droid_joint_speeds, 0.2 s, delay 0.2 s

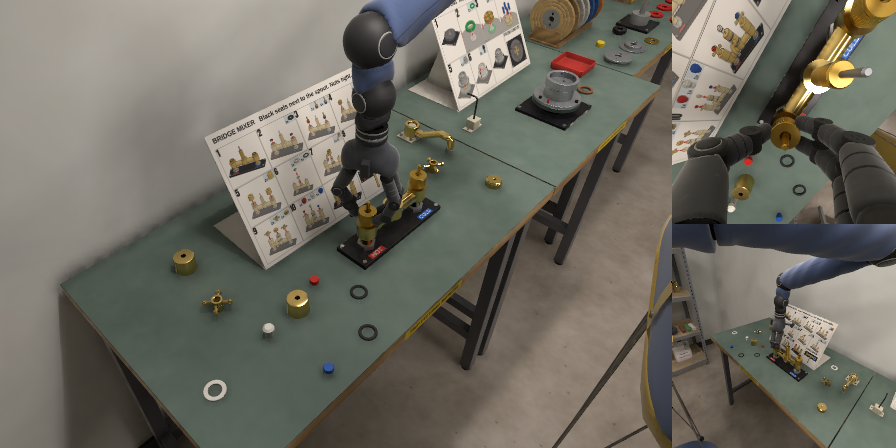R joints 92 44 -117 115 -65 -10 -35, 641 -242 112, 0 1 -100, -97 -22 -1, 27, tips 0 -26 176, 15 23 178, -15 24 178. Torso joints 901. Camera 313 507 844, 34 -64 -69, -88 -47 0

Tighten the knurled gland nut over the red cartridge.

[-0.06, 0.01, 0.11, -0.02, -0.11, 0.01, 1.78, 0.92, 0.000, 0.000, 0.000, 0.000, 0.000, 0.000, 0.000, 0.000, 0.000, -0.008]
